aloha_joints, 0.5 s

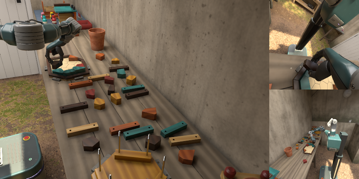R joints 101 58 -107 110 130 -87 -100, 375 -172 102, -1 -1 -100, -84 55 0, 29, tips 15 23 124, 23 66 125, 7 69 125, -10 42 56, -22 42 51. Torso joints 664. Base. Camera 204 -1328 625, 43 73 -52, 88 -48 5
[1.761, 1.012, -1.860, 1.915, 2.261, -1.524, -1.742, 0.30, 0.015, 0.023, 0.124, 0.023, 0.066, 0.125, 0.007, 0.069, 0.125, -0.010, 0.042, 0.056, -0.022, 0.042, 0.051, 0.664, 0.000, 0.000, 0.000]

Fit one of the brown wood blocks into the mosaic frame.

[1.683, 0.584, -1.828, 1.808, 2.269, -1.443, -1.753, 0.15, 0.016, 0.033, 0.122, 0.023, 0.062, 0.124, 0.006, 0.063, 0.123, -0.010, 0.043, 0.056, -0.021, 0.041, 0.052, 0.665, 0.000, 0.000, 0.000]
